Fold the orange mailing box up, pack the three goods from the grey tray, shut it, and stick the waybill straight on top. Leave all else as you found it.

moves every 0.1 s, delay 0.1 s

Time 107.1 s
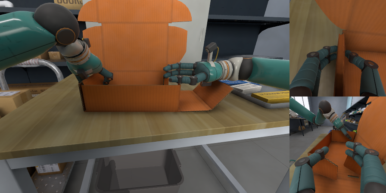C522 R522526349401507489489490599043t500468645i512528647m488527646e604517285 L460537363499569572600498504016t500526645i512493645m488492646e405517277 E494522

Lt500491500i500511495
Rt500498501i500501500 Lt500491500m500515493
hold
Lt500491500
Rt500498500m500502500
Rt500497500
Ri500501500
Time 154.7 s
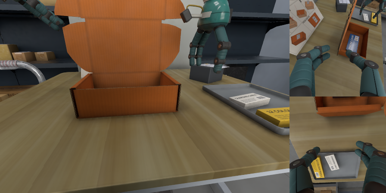C522 R550518344500600500486500599092t500445646i512554646m488554647e609471300 L436490360567569526541494409040t500529646i512472646m488472646e384479278 E494522

R546507479e539490466
R545508477e536487464
R545508476e533483461
R545507476e530480458
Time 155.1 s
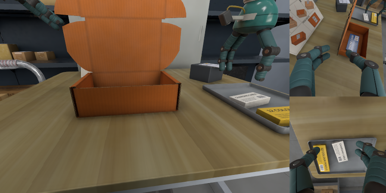C522 R570521335500600500486500599092t500445646i512554646m488554647e625465284 L436490360567570526541493409040t500529646i512472646m488472646e384478278 E494522

R546508475
R546509475
R545508476
R541507477
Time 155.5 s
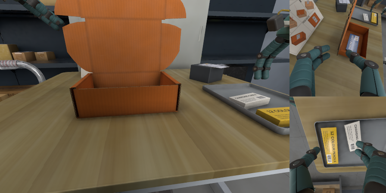C522 R587524326500600500486500599092t500445646i512554646m488554647e633458270 L436490360567569526541494409040t500529646i512472646m488472646e384479278 E494522

R526504486
R509501495
R501501500
hold
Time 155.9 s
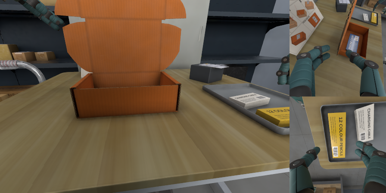C522 R596525321500600500486500599092t500445646i512554646m488554647e635449259 L436490360567569526541494409040t500529646i512472646m488472646e384479278 E494522

hold
hold
hold
R498514501t500509500i500491500m500492500
R497528501500501500500t500512500i500487500m500489500
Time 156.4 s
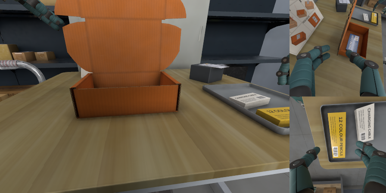C522 R596527321500600500486500599089t500446646i512553646m488552647e635450260 L436490360567570526541494409040t500529646i512472646m488472646e384479278 E494522

R497532500t500511500i500487500m500489500
R498528500500501500500t500507500i500495500m500495500
R499524500t500504500i500496500m500495500
R500520500t500499500i500499500m500499500
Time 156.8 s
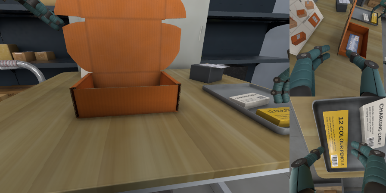C522 R595539321500600500487500599068t500457646i512542646m488543647e635455263 L436490360567570526541494409040t500529646i512472646m488472646e384479278 E494522

R500514500t500499500i500494500m500494500
Rt500504500i500492499m500492499
Rt500508500i500491499m500490499
Rt500510500
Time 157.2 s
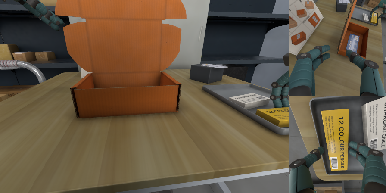C522 R595540321501600497487503599060t500457644i512534646m488535646e635457265 L436490360567569526541494409040t500529646i512472646m488472646e385479278 E494522

R500509500t500503502i500505501m500504501
R500494501m500506501
R500477501t500502503i500506501
R500463500t500501501
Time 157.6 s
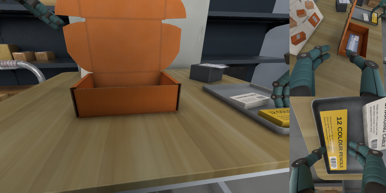C522 R595536321500600498488502599061t500460646i512538647m488538647e635455263 L436490360567570526541493409040t500529646i512472646m488472646e384479277 E494522

R500461498
R500475498
hold
hold
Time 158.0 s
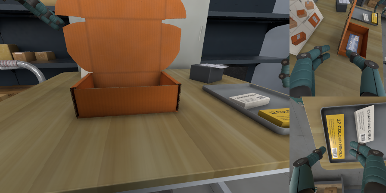C522 R595525320500600500487500599061t500460646i512539647m488539647e635450260 L436490360567570526541494409040t500529646i512472646m488472646e384479278 E494522

hold
hold
R499518504
R499534508
R499536507
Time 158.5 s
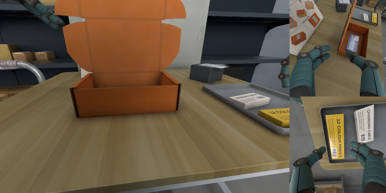C522 R595528321500600500488500599061t500460646i512539647m488539647e635451261 L436490360567569526541494409040t500529646i512472646m488472646e384479278 E494522

R499526504
R499514504
R499503506
R500497504
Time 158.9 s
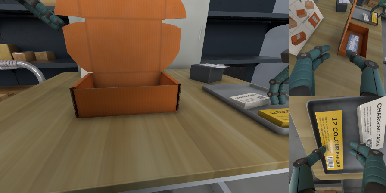C522 R594539323500600500488500599062t500460646i512539647m488539647e635458265 L436490360567570526541494409040t500529646i512472646m488472646e384479278 E494522

R501493500t500501500
R501494493
R501499488
R501506491
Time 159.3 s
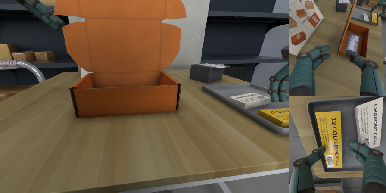C522 R594537323500600500488500599062t500460646i512539647m488539647e635457264 L436490360567570526541494409040t500529646i512472646m488472646e384479278 E494522

R501511497
R500513500
R500512500
R500508499
